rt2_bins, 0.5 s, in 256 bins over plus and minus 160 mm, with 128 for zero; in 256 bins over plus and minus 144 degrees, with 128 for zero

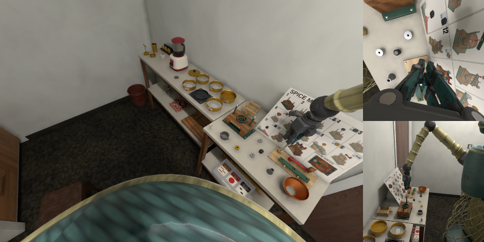R 714 -300 122, 0 0 -100, 52 -85 0, 7. Camera 120 33 731, 58 28 -77, 44 -90 0

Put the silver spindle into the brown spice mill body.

0 128 128 142 128 128 128 255
